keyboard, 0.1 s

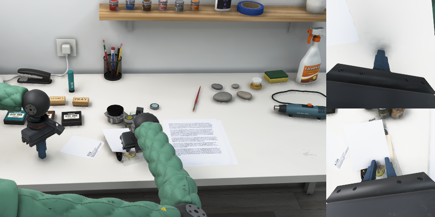R -60 984 1287, -22 82 53, 93 0 37, 25. L -367 990 1236, 0 100 0, -61 0 -79, 0. Camera 1754, 3 54 84, 100 -5 0

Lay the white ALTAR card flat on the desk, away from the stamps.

-
